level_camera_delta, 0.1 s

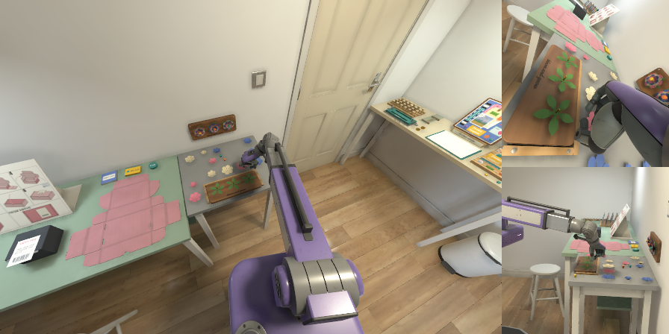R -13 750 610, 0 100 0, -100 0 1, 2, tips 17 33 104, 18 63 104, 7 36 86, -9 31 78, -18 32 70. Base. Camera 816, 0 77 64, 100 0 0

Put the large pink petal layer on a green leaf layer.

R500500500500500500508t501493508i498510510m500500500r500500499l501500500 B500500500
